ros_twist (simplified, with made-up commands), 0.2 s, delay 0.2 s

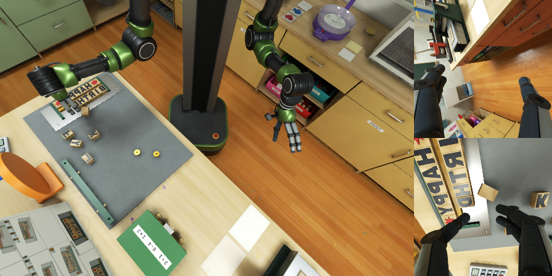R 306 -589 87, 0 -1 -100, 76 65 -1, 46, tips 0 -32 146, 12 31 147, -12 31 147. L 495 294 176, 77 14 -62, -61 -9 -78, 126, tips 0 75 145, 12 -74 147, -12 -74 147. Base. Camera 793 -92 869, -41 10 -91, 2 99 10

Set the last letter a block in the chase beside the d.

right_twist: {linear: {x: -0.001, y: 0.025, z: -0.010}, angular: {x: 0.00, y: 0.00, z: 0.00}}
right_gripper: {position: 0.046}
right_thumb: {thumb_x: 0.000, thumb_y: 0.000, thumb_z: 0.000}
right_index: {index_x: 0.000, index_y: 0.000, index_z: 0.000}
right_middle: {middle_x: 0.000, middle_y: 0.000, middle_z: 0.000}
left_twist: {linear: {x: 0.000, y: 0.000, z: 0.000}, angular: {x: 0.00, y: 0.00, z: 0.00}}
left_gripper: {position: 0.126}
left_thumb: {thumb_x: 0.000, thumb_y: 0.000, thumb_z: 0.000}
left_index: {index_x: 0.000, index_y: 0.000, index_z: 0.000}
left_middle: {middle_x: 0.000, middle_y: 0.000, middle_z: 0.000}
cmd_vel: {linear: {x: 0.000, y: 0.000}, angular: {z: 0.00}}
